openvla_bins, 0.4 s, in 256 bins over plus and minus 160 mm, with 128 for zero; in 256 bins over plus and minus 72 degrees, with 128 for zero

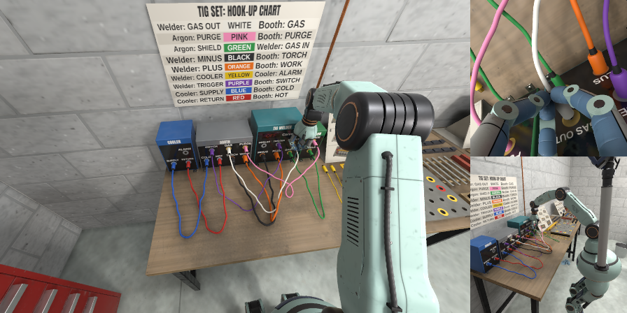R 296 -44 800, 0 63 78, -58 -63 51, 2, tips 0 -7 148, 13 4 147, -6 2 149. Base. Head -8 46. Camera 685, 0 -70 -72

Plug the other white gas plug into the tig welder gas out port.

128 128 127 128 128 128 0 128 131 126 124 126 126 132 126 125 128 128 128 128 128
